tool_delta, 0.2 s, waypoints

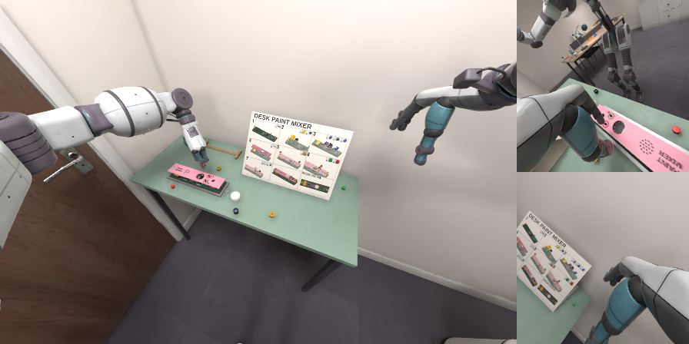R 393 276 367, 0 100 0, 16 0 99, 119, tips 21 -14 152, 30 130 154, 6 130 155. L -261 536 551, -3 100 0, -63 -2 78, 22, tips 22 -28 153, 22 -86 155, 8 -54 93. Base. Head 9 48. Camera 646, 0 74 67, 100 0 0

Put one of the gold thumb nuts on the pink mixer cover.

R500500500 L490499500501498463489t500495499i501506499m500500499 B500500500 E500500
